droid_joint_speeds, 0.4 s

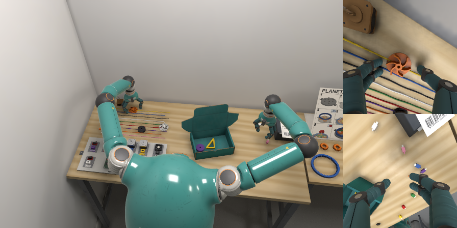R joints 118 87 -107 98 -71 79 -33, 471 -383 147, -1 -1 -100, -48 -88 1, 40, tips 0 -29 145, 12 28 147, -12 28 147. L joints 105 59 -120 56 -54 65 -52, 596 402 18, -1 0 -100, 52 -85 0, 73, tips 0 46 145, 12 -45 147, -12 -44 146. Torso joints 459. Base. Camera -544 -172 1406, 63 18 -76, 23 -97 -3

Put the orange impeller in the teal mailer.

[0.00, 0.00, 0.00, 0.00, 0.00, 0.00, 0.00, 0.68, 0.000, 0.000, 0.000, 0.000, 0.000, 0.000, 0.000, 0.000, 0.000, -0.02, -0.02, 0.01, -0.06, 0.01, 0.02, -0.03, 0.46, 0.000, -0.009, 0.000, 0.000, 0.009, 0.002, 0.000, 0.010, 0.000, 0.000, 0.000, 0.000, 0.000]
